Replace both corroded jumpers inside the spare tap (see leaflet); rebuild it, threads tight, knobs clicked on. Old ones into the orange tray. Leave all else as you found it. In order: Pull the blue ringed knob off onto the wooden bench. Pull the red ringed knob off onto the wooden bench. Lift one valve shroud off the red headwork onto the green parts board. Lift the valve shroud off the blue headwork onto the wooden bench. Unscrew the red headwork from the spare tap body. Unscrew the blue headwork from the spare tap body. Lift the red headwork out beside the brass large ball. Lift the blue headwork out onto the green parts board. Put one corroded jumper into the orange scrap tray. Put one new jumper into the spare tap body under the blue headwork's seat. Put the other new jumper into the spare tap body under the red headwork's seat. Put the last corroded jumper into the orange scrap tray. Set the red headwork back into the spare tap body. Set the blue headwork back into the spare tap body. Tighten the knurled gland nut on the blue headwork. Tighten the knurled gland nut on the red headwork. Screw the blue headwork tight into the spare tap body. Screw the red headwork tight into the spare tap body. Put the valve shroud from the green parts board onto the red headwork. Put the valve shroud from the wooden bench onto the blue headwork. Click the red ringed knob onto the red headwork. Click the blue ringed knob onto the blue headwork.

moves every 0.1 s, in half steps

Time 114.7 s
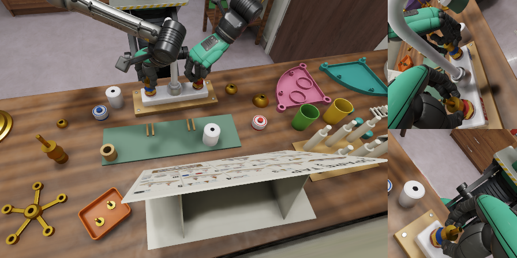C558 R474619365500600500442500581018t515530624i523564625m506562624r490540562l479540556e416548370 L510619374500600500589500545018t515470623i524437624m506437624r490460562l479461556e589550443

R497500503500554500500r500500497l500500498e469504499 L500498500498550499500t501482495l500500498
R497500503498584499500t502518494l500500498 L497500500500578497500r500500497l500500498e482522457
R496502502497602500500r500501497l500501498 L497500500501600498500m499508497l500500498
R496502502500616500500t503519494l500501498e407502509 L499500502500614500500r499499497l500499498
R497500500500622500500 L499500502500622500500
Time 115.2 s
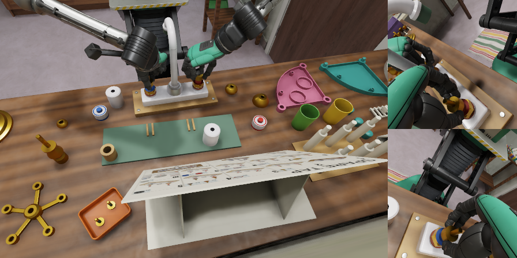C558 R473619365500600500511500599018t513529624i523563624m506562624r491541558l479541552e401549371 L510619374500600500597500475018t516470624i524437625m506437625r490460559l479460553e583555430

R497500500500624500500r499501499l500501499e393490526 L499500502500624500500e436504409
R497500500498626499500 L499502502501624498500r500499499l500499499
R497500500498624499500t504515496i499495499m500494498e406472537 L499500502500622497500t500485496i499507498m500506498e427486423
R499498502500608497500t501506498i500497499m500497499 L500500503500608497500t500494498i499503499m500503499
R502498501500588497500t499499500i500499500m500499500r501499500l500499500 L500502503500590497500t500500499i500499500m500499500r500501500l500501501e450484459
